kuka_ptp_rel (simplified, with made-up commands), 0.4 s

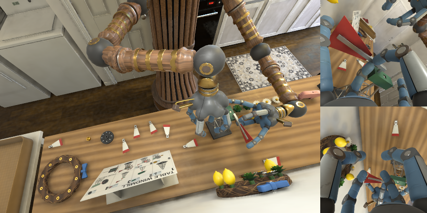R joints 31 95 -78 90 81 -90 -78, 818 -91 1185, 32 6 -94, -69 70 -19, 56, tips 0 -38 179, 37 0 179, 0 37 178, -37 0 179. L joints 38 50 -56 67 129 -78 98, 798 91 1070, -1 -100 1, 0 1 100, 3, tips 0 11 162, 117 0 177, 0 -12 162, -115 0 177. Torso joints 334. Base. Camera 989 -268 1754, -47 2 -88, 20 98 -9

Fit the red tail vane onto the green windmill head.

R: GRIP(55.8)
L: PTP_REL {A1 0.05, A2 0.08, A3 -0.88, A4 -0.94, A5 0.96, A6 -0.05, A7 -1.53}
L: GRIP(0.0)
